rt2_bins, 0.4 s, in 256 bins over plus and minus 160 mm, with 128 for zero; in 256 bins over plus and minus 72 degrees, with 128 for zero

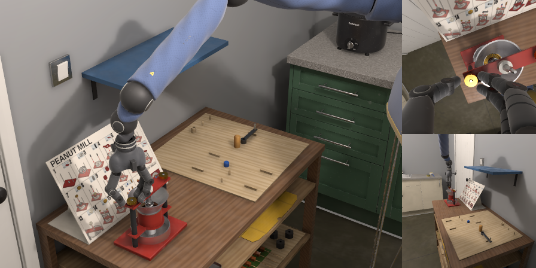R 949 -8 1010, 0 0 -100, -84 -54 0, 35, tips 0 -29 177, 15 28 178, -15 28 178. Base. Camera 714 1521 2129, 1 -86 -51, -100 0 -1

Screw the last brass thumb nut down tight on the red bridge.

0 126 129 128 127 128 205 196 128 128 128 128 128 128 128 128 128 128 128 128
